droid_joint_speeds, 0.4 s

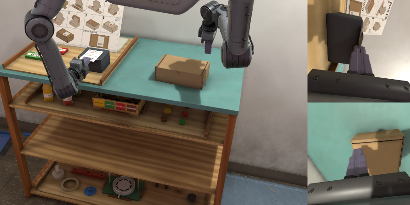R joints 9 3 -22 94 -41 -86 -30, 470 -74 152, 24 2 -97, -97 -7 -24, 0. L joints -26 31 -41 59 75 29 -22, 253 441 85, 99 14 0, 0 0 100, 0. Torso joints 714. Base. Camera -1023 -435 860, 77 32 -55, 40 -92 2

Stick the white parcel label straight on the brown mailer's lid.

[0.00, 0.00, -0.01, 0.00, 0.00, 0.01, 0.01, 1.00, -0.17, 0.04, 0.10, 0.20, -0.02, 0.04, -0.09, 1.00, 0.002, 0.000, 0.000, 0.000]
